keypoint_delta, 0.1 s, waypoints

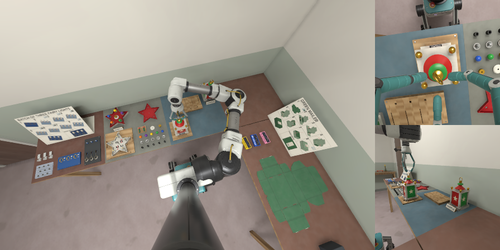R -67 864 395, 0 100 0, -92 0 39, 42, tips 0 -27 200, 23 14 200, -24 14 200. Base. Camera 1145, 0 93 36, 100 0 0

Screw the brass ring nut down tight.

R501509500502500496494500501i499500500m499501500
